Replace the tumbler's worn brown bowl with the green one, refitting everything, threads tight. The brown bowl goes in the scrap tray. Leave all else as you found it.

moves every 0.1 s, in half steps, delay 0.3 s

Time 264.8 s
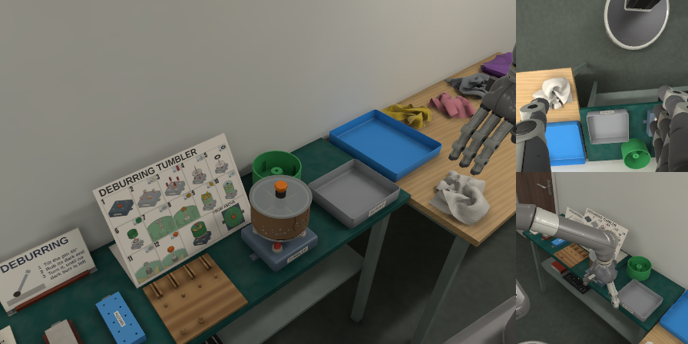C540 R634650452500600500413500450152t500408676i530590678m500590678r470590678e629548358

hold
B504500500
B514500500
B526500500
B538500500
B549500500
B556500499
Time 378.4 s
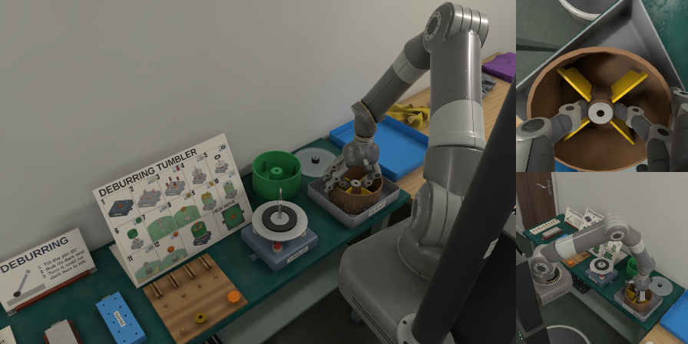C540 R578738520500600499400500501032t500469675i530599674m500524677r470598675e599588468

Rt500498500i500499500m500502500r500501500
Rt500497500i500499500m500503500r500499500
R502496499t500497500i500500499m500504500r500499500
R502474499t500491500i500510494m500511500r500513492
R500448500t500493500i500519488r500516491
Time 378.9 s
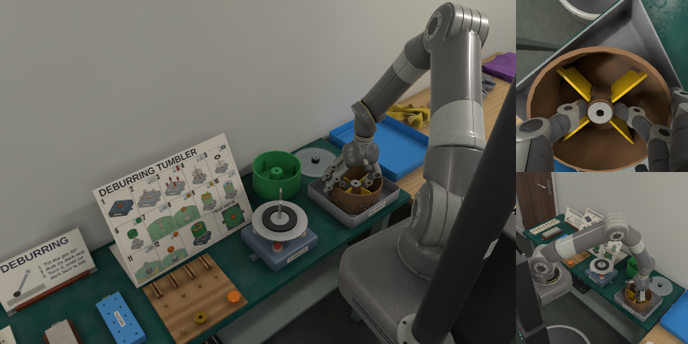C540 R577738520500600499400500500037t500466675i530600674m500527678r470599674e600588468

R499434498t500496500i500519487r500517489
R493432500i500513491r500512491
R463442513i500508494r500510492
R429454521498498501500
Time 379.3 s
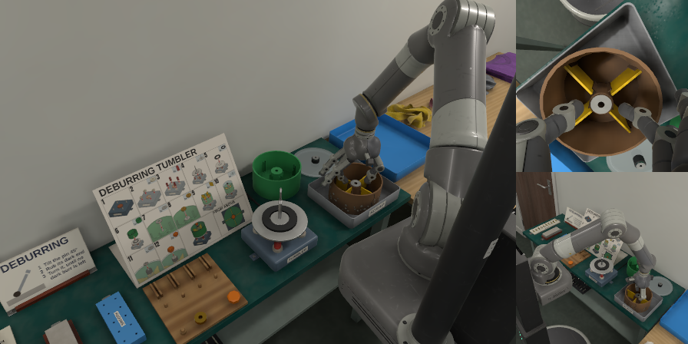C540 R578730520500600499400500500053t500460675i530613666m500536678r470611667e600584465

R403470528500494500500i500502498
R390482531500492500500r500503498e450518521
R386492531499490498500e446528527
R387496533500488500500i500503497
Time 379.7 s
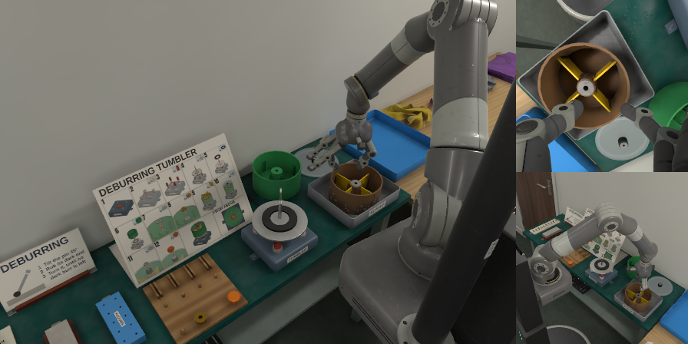C540 R567718523499600499400499499055t500460675i530624658m500538678r470622659e597578460

R384498532501486502500
R386500531503486501500
R387506533502490499500
R393514531502492499500
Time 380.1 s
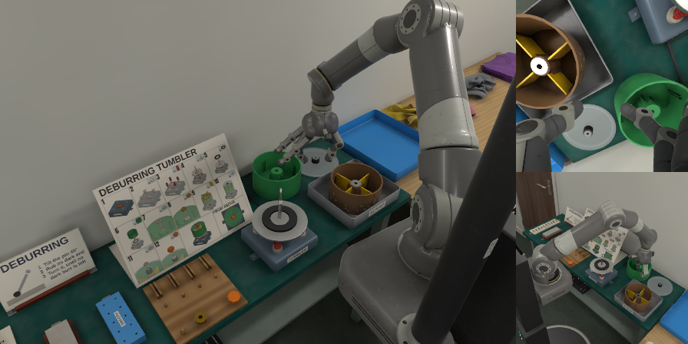C540 R541717530500600499400500490055t500460675i530622659m500538678r470625657e584583466

R415522525501494502500
R444524515501496502500
R475514508
hold
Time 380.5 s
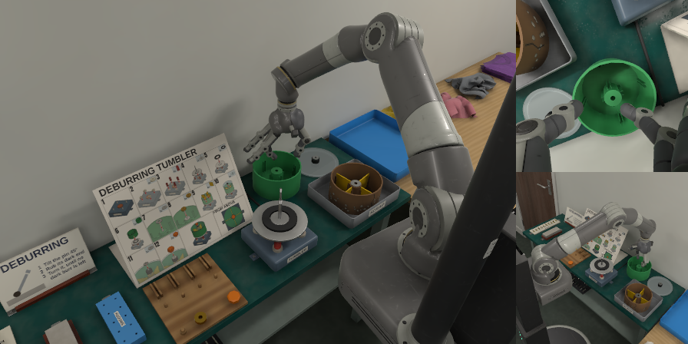C540 R517719537501600499402501483055t500460675i530622659m500538678r470625657e569594471

hold
hold
R500500500
hold
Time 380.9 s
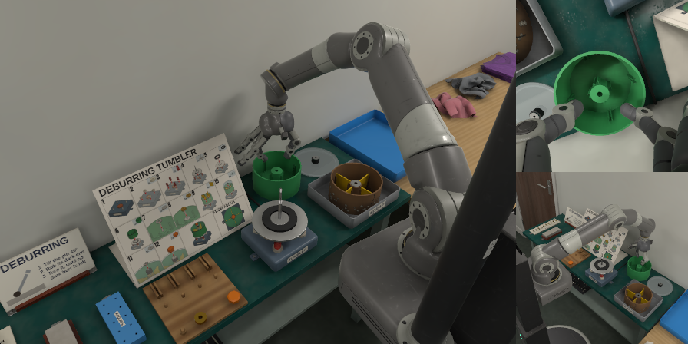C540 R512721538500600499402500481055t500460675i530622659m500538678r470625657e564600473

R500500500500492500500
R503500501500476500500
R503500501500452500500
R503500501500430500500
R503502501500416500500
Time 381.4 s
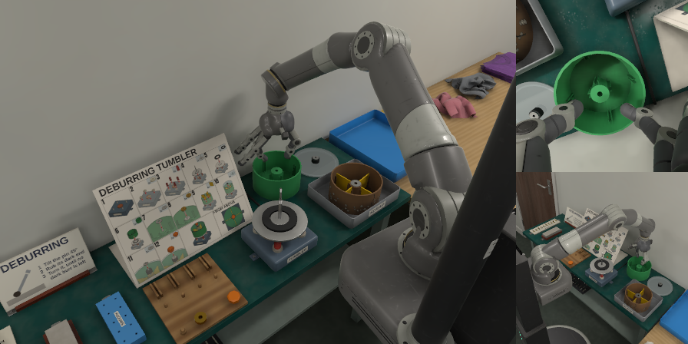C540 R512721538500600500402500479055t500460675i530622659m500538678r470625657e564600473

R500502500500412500500
R500502500501424502500
R502500499500444500500
R503500501500468500500
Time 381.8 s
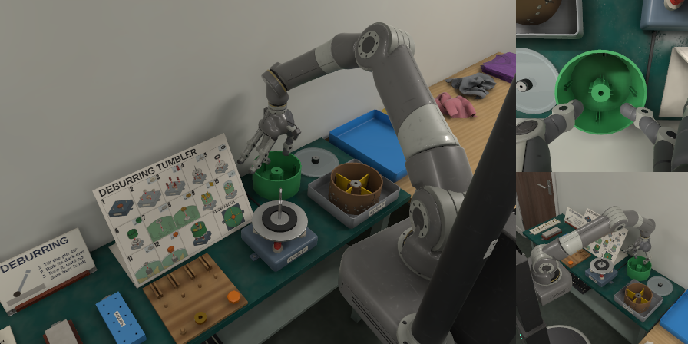C540 R512721539500600500425500434055t500460675i530622659m500538678r470625657e567601474

R501500502500488500500
R500500500
hold
hold
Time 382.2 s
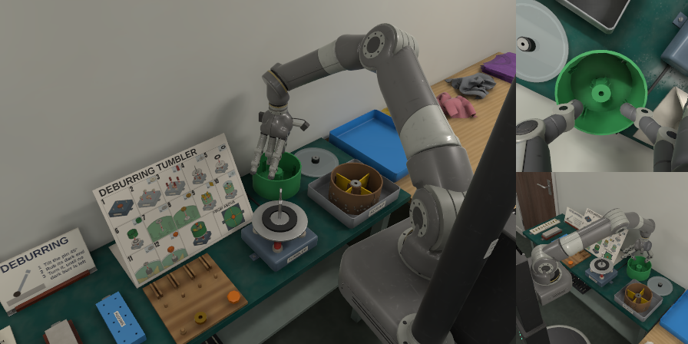C540 R512722539500600500460500408055t500460675i530622659m500538678r470625657e570602475

R500524500
R499550498
R499564498
R501562502e500542516
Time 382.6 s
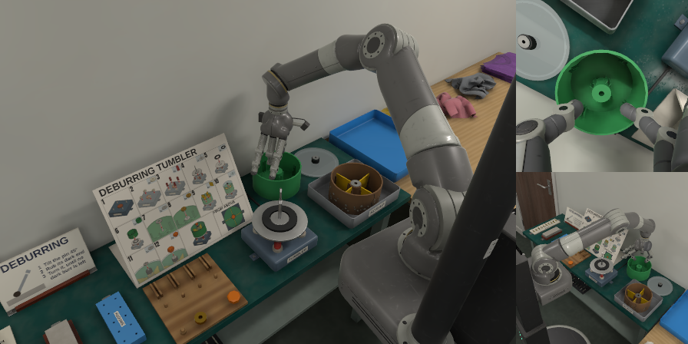C540 R512722539500600500461500408055t500460675i530622659m500538678r470625657e570602476

R501550502
R500536500
R499518498
hold
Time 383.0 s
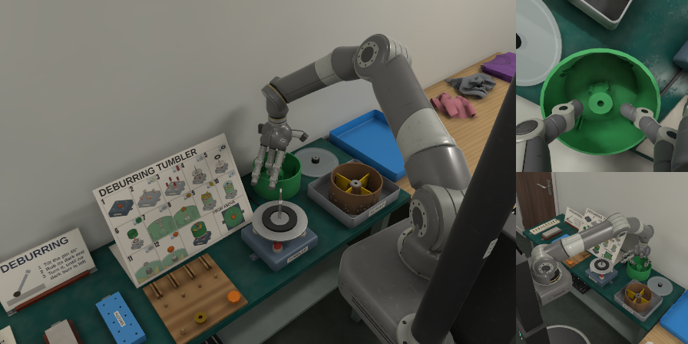C540 R512734539500600500461500408055t500460675i530622659m500538678r470625657e568610479

hold
hold
Rt500503500i500503497m500496500
Rt500504500
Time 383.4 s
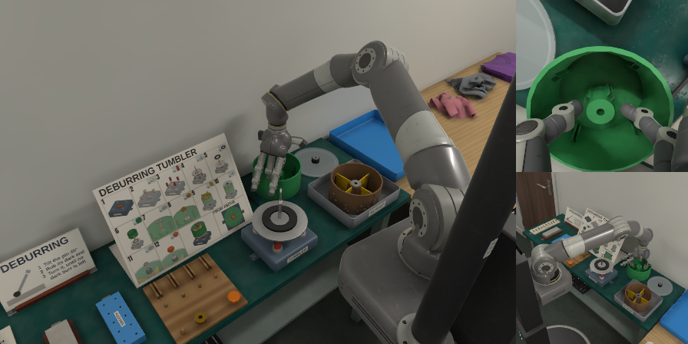C540 R512739539500600500461500408055t500460675i530622659m500538678r470625657e568614480

Rm500496500
Rt500504500i500503497m500496500
Rt500504500m500496500
Rt500504500m500496500
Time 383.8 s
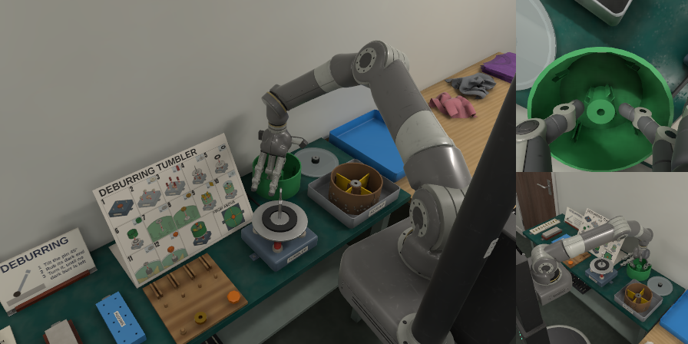C540 R512739539500600500461500408050t500462675i530622660m500535678r470625657e568614479

Rt500504500m500496500
Rt500504500m500496500
Rt500499500m500496500
Rm500496500
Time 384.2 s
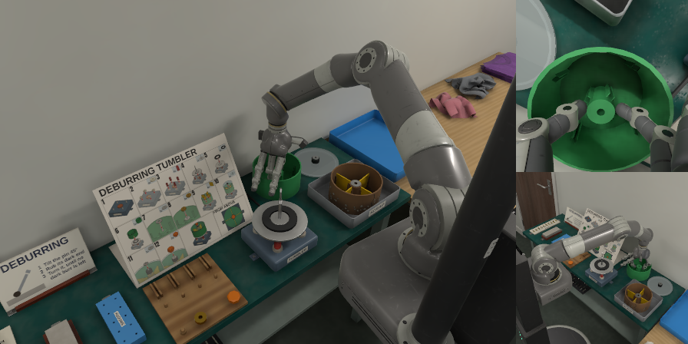C540 R512739539500600500461500408041t500466675i530621660m500530678r470625657e568614479

Rt500505499i500503497m500494498r500499501
Rt500516496i500500499m500479493r500494505
Rt500525492i500496503m500466485r500493506
Rt500526491i500494505m500463483r500492506
R500494500t500526490i500495504m500462482r500492506
R500474500i500496503r500492506
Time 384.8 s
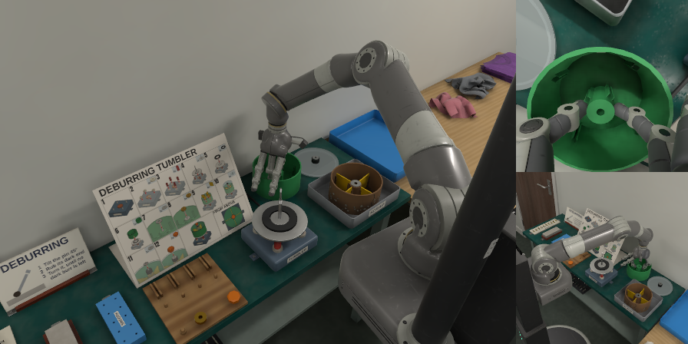C540 R512739539500600500461500408035t500468675i530620661m500526677r470623658e568614479

R499446498i500496502r500492505
R500422488500504500500i500497502r500492505
R501408474500508500500i500498501r500492505
R499402456500514500500i500495503r500492505
